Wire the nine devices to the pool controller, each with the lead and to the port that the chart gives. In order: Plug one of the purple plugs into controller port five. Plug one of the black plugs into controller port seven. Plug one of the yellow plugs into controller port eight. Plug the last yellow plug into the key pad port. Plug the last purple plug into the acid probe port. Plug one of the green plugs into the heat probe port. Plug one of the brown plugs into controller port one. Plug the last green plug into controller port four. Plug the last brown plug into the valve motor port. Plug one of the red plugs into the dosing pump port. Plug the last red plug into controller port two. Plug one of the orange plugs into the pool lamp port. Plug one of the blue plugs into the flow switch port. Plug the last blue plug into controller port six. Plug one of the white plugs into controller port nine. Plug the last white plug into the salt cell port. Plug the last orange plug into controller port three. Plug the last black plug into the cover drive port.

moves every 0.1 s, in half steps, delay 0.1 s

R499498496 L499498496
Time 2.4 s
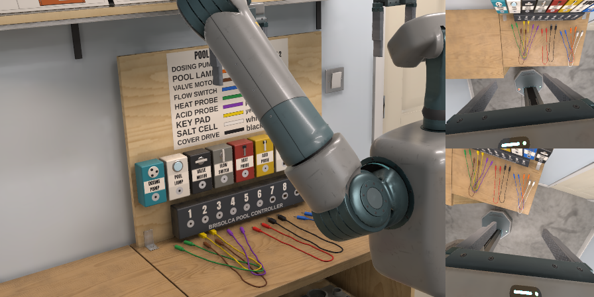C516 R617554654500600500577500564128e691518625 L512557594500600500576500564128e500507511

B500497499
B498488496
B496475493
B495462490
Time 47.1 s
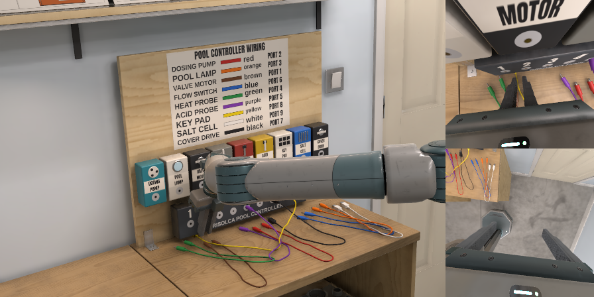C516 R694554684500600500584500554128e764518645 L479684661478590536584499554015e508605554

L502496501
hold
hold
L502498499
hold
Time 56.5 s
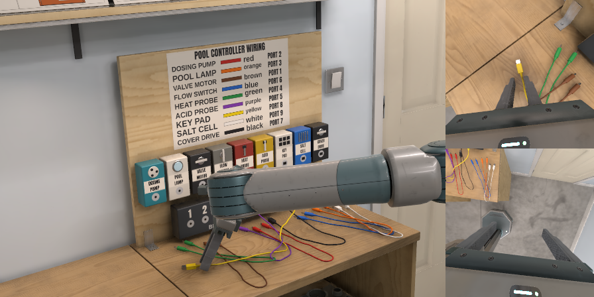C516 R694554684500600500584500554128e763518645 L480689615458591498495500600026e505605535

L485486500
L475478498
L470472497
L474474496
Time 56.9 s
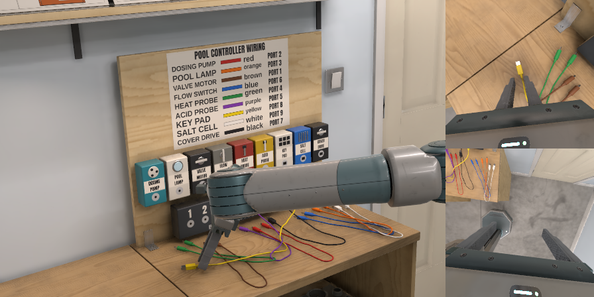C516 R694554684500600500584500554128e764518645 L477687615458591498495500600026e505604534

hold
hold
hold
hold
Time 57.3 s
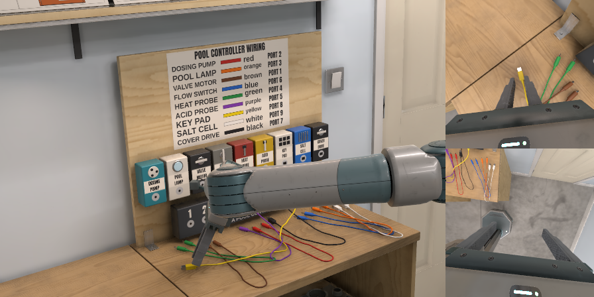C516 R694554684500600500584500554128e764518645 L475685615458591498495500600026e505603534

L497500503500494500500
L493502506500488500500
L487510507500482500500
L485516506501480502500
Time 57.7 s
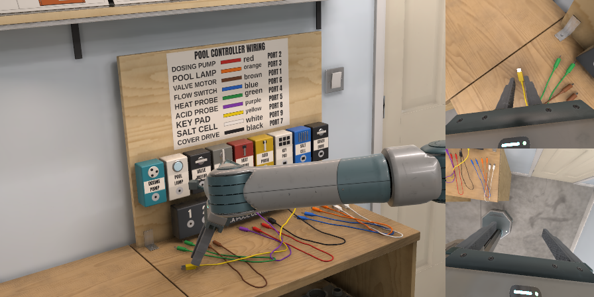C516 R694554684500600500584500554128e764518645 L474685616458591496492500600026e505604535

L485520504
L488520501
hold
L497506497500498500500
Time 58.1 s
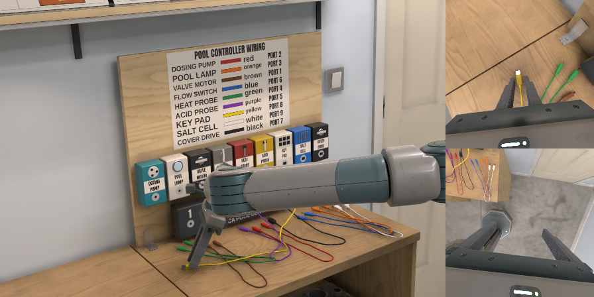C516 R694554684500600500584500554128e764518645 L471689617458590493484500599026e505606539

hold
hold
hold
L502498499500500500474
hold
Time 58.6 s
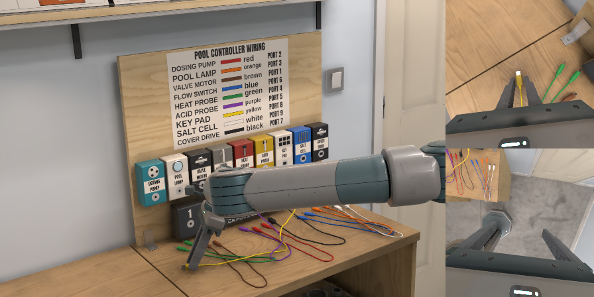C516 R694554684500600500584500554128e764518645 L471689617458591493483500599026e505606539

hold
hold
L502496499
L508482500
L517466502500502500500e499482502
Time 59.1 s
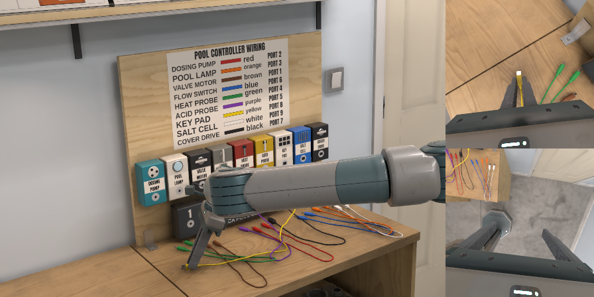C516 R694554684500600500584500554128e764518645 L471689617458591493483500599014e506606539

L532448510500506500500e498472501
L547438523500510500500
L561442542500518500500
L567448561500524500500
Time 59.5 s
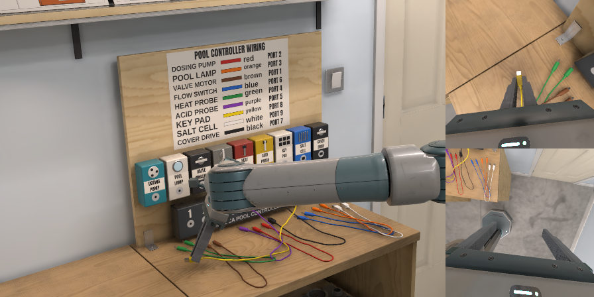C516 R694554684500600500584500554128e763518645 L475683618458590494486500599014e505603539

L572458572500528500500
L574462578500530500500
L574466578500530500500e511486557
L574468578500532500500e512482561
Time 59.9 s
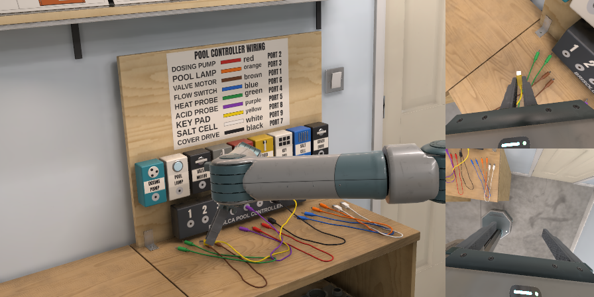C516 R694554684500600500584500554128e763518645 L487675630457590501502500600014e506600547

Re497500503 L574468578500532500500
L574466578500532500500e516484560
L576464579501532498500
L576468577501532498500
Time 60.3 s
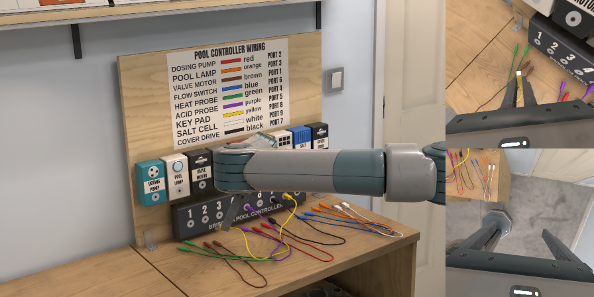C516 R694554684500600500584500554128e763518645 L497671641458590507517500599014e508597554

L574468578502532499500
L574468578500532500500
L574466578500532500500e525486564
L576466577500532500500e527484565
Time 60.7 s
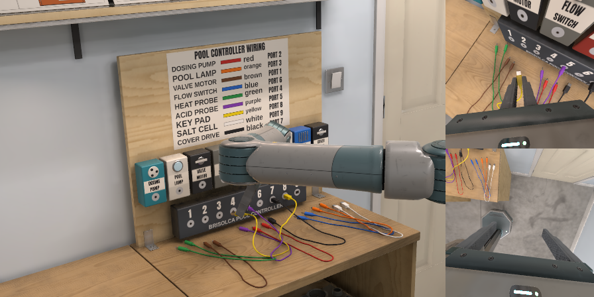C516 R694554684500600500584500554128e763518645 L510665656461591515536500593014e512595566

L576466577500532500500e529478563
L576466577502532499500
L574466578502530499500
L574466578502530499500
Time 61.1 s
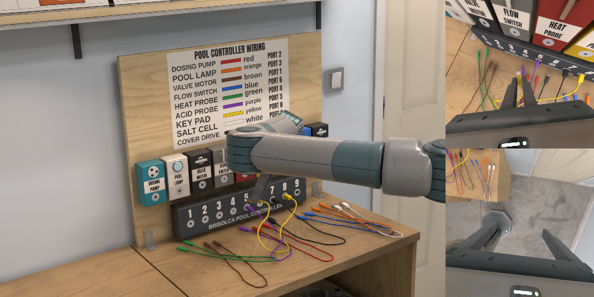C516 R694554684500600500584500554128e764518645 L520661667463591521550500587014e515593573

L575468575500532500500
L575468575500532500500
L575466575500532500500e541486562
L576466577502532499500e543482561
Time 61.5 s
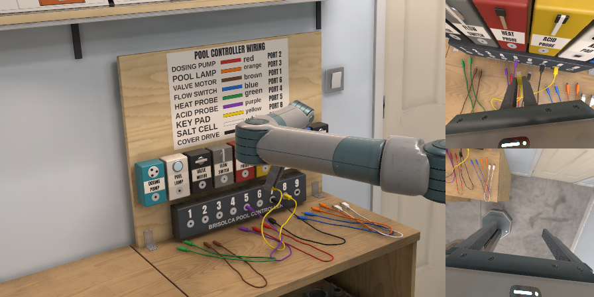C516 R694554684500600500584500554128e764518645 L532656679468591527564500577014e520591583

L576466577502532499500
L575468575502532501500
L569470575502530501500
L560472573502528499500
